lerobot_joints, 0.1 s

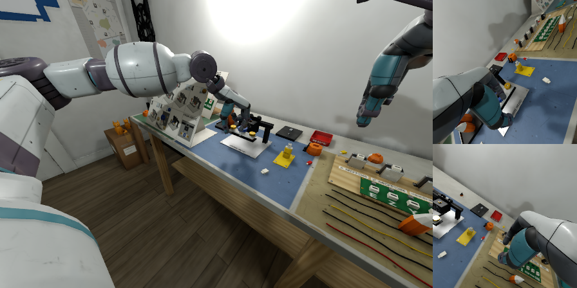R joints 146 32 -78 113 77 -98 78, 682 6 262, 0 0 -100, 100 0 0, 11, tips 21 36 153, 23 80 154, 9 55 93. L joints -15 105 61 115 97 -56 7, 690 339 114, 1 0 -100, -84 54 -1, 26, tips 21 -24 153, 23 -85 153, 9 -55 93. Torso joints 271. Camera 247 58 379, 63 54 -55, 65 -76 0
{"right_j1.pos": 145.8, "right_j2.pos": 32.1, "right_j3.pos": -77.6, "right_j4.pos": 112.6, "right_j5.pos": 77.0, "right_j6.pos": -98.1, "right_j7.pos": 77.9, "right_grip.pos": 9, "right_thumb_x.pos": 21.3, "right_thumb_y.pos": 35.7, "right_thumb_z.pos": 153.4, "right_index_x.pos": 23.4, "right_index_y.pos": 80.0, "right_index_z.pos": 154.4, "right_middle_x.pos": 8.6, "right_middle_y.pos": 54.7, "right_middle_z.pos": 92.9, "left_j1.pos": -15.5, "left_j2.pos": 105.3, "left_j3.pos": 61.5, "left_j4.pos": 115.2, "left_j5.pos": 97.2, "left_j6.pos": -56.3, "left_j7.pos": 7.2, "left_grip.pos": 22, "left_thumb_x.pos": 21.4, "left_thumb_y.pos": -23.6, "left_thumb_z.pos": 153.2, "left_index_x.pos": 22.7, "left_index_y.pos": -84.8, "left_index_z.pos": 153.4, "left_middle_x.pos": 8.7, "left_middle_y.pos": -54.8, "left_middle_z.pos": 92.9, "t1.pos": 270.8}

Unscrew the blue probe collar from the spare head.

{"right_j1.pos": 145.7, "right_j2.pos": 32.0, "right_j3.pos": -77.7, "right_j4.pos": 112.4, "right_j5.pos": 76.9, "right_j6.pos": -98.0, "right_j7.pos": 77.8, "right_grip.pos": 10, "right_thumb_x.pos": 21.8, "right_thumb_y.pos": 35.1, "right_thumb_z.pos": 153.0, "right_index_x.pos": 23.4, "right_index_y.pos": 80.4, "right_index_z.pos": 154.5, "right_middle_x.pos": 8.6, "right_middle_y.pos": 54.7, "right_middle_z.pos": 93.3, "left_j1.pos": -16.4, "left_j2.pos": 107.8, "left_j3.pos": 61.1, "left_j4.pos": 113.0, "left_j5.pos": 97.9, "left_j6.pos": -54.8, "left_j7.pos": 7.0, "left_grip.pos": 25, "left_thumb_x.pos": 21.4, "left_thumb_y.pos": -23.6, "left_thumb_z.pos": 153.2, "left_index_x.pos": 20.7, "left_index_y.pos": -93.8, "left_index_z.pos": 154.4, "left_middle_x.pos": 8.7, "left_middle_y.pos": -54.8, "left_middle_z.pos": 93.0, "t1.pos": 270.8}
